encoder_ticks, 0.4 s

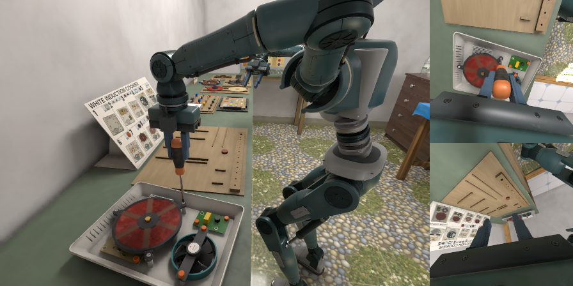R joints 93 46 -89 101 -53 61 -52, 444 -56 1022, -11 71 -70, -99 -15 -1, 46. L joints 37 129 -56 107 -63 71 100, 218 580 996, 0 0 -100, -89 -45 0, 29. Torso joints 365. Base. Camera -173 859 1275, 61 -64 -47, -73 -68 -1
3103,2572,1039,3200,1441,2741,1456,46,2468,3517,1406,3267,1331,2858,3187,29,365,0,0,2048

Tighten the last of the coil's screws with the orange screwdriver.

3104,2571,1039,3199,1441,2741,1457,46,2471,3508,1392,3268,1323,2848,3218,16,365,0,0,2048
